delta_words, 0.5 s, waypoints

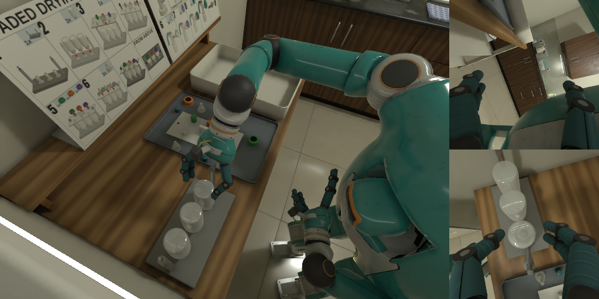R -35 484 231, -30 87 -40, -80 0 60, 63, tips 0 -41 146, 12 39 146, -12 40 147. L 291 585 281, 23 12 97, 40 -92 2, 126, tips 0 75 145, 12 -74 147, -12 -74 147. Base. Camera 630, 3 82 57, 100 -4 0

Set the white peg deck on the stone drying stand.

R left 30 up 30 away 60 cw 19 tipleft 1 close 38t500519500i500483500m500482500 L down 1 near 1 B500500500
